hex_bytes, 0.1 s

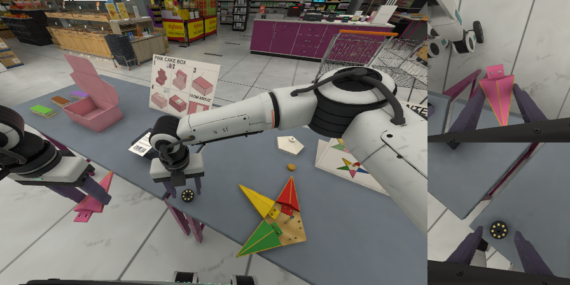R -91 455 214, 1 100 0, 99 -1 15, 70. L -339 398 166, 0 100 0, -100 0 4, 62. Base. Camera 495, 0 72 70, 100 0 0

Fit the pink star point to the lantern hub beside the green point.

8017FF85C80080080075D8008008008008008008E6800800800
